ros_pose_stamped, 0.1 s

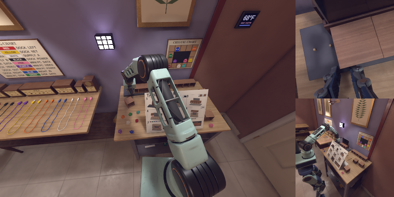R 657 306 53, 31 5 -95, 17 -99 0, 21. Base. Camera -1 137 706, 67 2 -74, 3 -100 0
pose: {position: {x: 0.6569, y: 0.3065, z: 0.0530}, orientation: {x: -0.984, y: -0.083, z: -0.159, w: 0.014}}
gripper: {position: 0.0210}
base: {forward: 0.0000, left: 0.0000, turn_left: 0.000}

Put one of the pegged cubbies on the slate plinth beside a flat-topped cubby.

pose: {position: {x: 0.6495, y: 0.3053, z: 0.0757}, orientation: {x: -0.984, y: -0.083, z: -0.159, w: 0.014}}
